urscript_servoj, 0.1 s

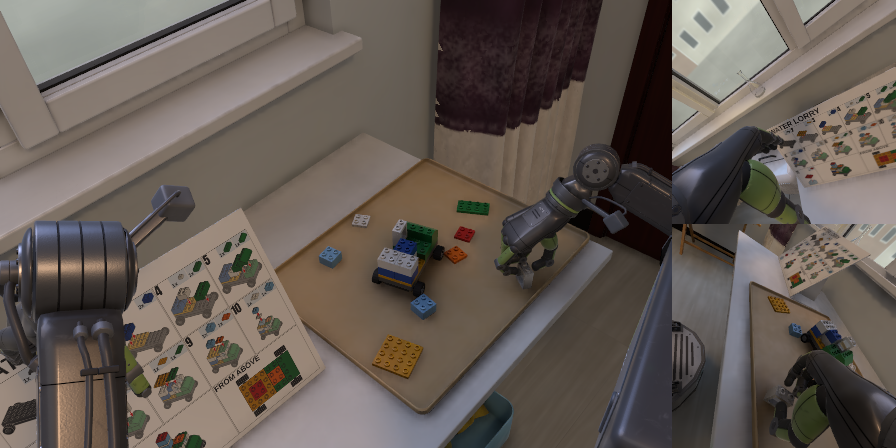R joints -27 36 34 124 73 -84 -43, 285 -359 31, -1 1 -100, 72 69 0, 13, tips 17 28 107, 17 67 108, 6 44 74, -10 40 66, -21 39 59. L joints 95 48 -59 97 70 -98 42, 532 248 366, 0 0 -100, -100 0 0, 96, tips 15 12 123, 21 -106 124, 4 -106 125, -13 -107 122, -28 -104 102. Torso joints 371. Base. Camera 116 385 835, 45 -59 -67, -84 -53 -9
servoj([-0.4669, 0.6322, 0.5935, 2.1675, 1.2796, -1.4583, -0.7435]) # right
rq_move(222) # right
set_thumb([0.017, 0.028, 0.107]) # right
set_index([0.017, 0.067, 0.108]) # right
set_middle([0.006, 0.044, 0.074]) # right
set_ring([-0.010, 0.040, 0.066]) # right
set_little([-0.021, 0.039, 0.059]) # right
servoj([1.6547, 0.8400, -1.0375, 1.6934, 1.2194, -1.7036, 0.7317]) # left
rq_move(0) # left
set_thumb([0.015, 0.012, 0.123]) # left
set_index([0.021, -0.106, 0.124]) # left
set_middle([0.004, -0.106, 0.125]) # left
set_ring([-0.013, -0.107, 0.122]) # left
set_little([-0.028, -0.104, 0.102]) # left
set_torso([0.371])
set_base([0.000, 0.000, 0.0000])

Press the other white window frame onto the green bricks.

servoj([-0.4703, 0.6280, 0.5906, 2.1662, 1.2754, -1.4537, -0.7489]) # right
set_index([0.017, 0.066, 0.108]) # right
set_middle([0.006, 0.044, 0.075]) # right
set_ring([-0.010, 0.040, 0.065]) # right
set_little([-0.021, 0.039, 0.060]) # right
set_base([0.000, 0.000, 0.0005])
